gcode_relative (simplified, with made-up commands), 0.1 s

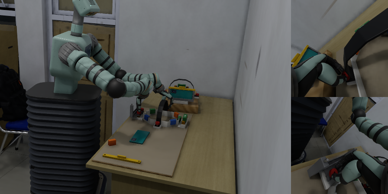R 423 -35 69, 0 0 -100, -16 99 0, 16, tips 13 25 104, 18 53 105, 4 52 105. L 597 67 58, -1 0 -100, -99 -16 1, 11, tips 13 -27 104, 18 -51 105, 3 -52 105. Base. Camera 430 -1714 685, 2 95 -30, 100 0 6

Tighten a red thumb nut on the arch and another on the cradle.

T1 G91 G1 X0.0 Y0.0 Z0.0 A0.0 B0.0 C0.0 S11.5
T1 M100 (thumb) 0.0 -1.2 0.4
T2 G91 G1 X-0.5 Y-0.1 Z-0.3 A0.0 B0.0 C0.0 S11.7
